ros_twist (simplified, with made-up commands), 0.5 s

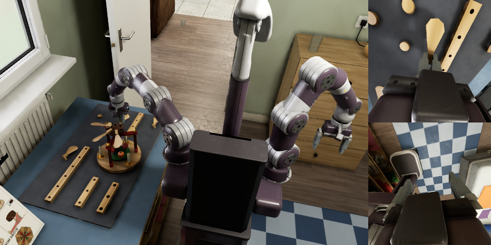R 217 -380 298, 0 0 -100, 0 -100 0, 94. L 411 603 66, 13 1 -99, 3 -100 0, 11. Base. Camera -796 49 1166, 75 13 -65, 21 -98 5

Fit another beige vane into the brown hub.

right_twist: {linear: {x: -0.001, y: -0.001, z: 0.000}, angular: {x: 0.00, y: 0.00, z: 0.00}}
right_gripper: {position: 0.094}
left_twist: {linear: {x: -0.148, y: -0.065, z: 0.198}, angular: {x: 0.23, y: -0.01, z: -0.51}}
left_gripper: {position: 0.000}
cmd_vel: {linear: {x: 0.000, y: 0.000}, angular: {z: 0.000}}
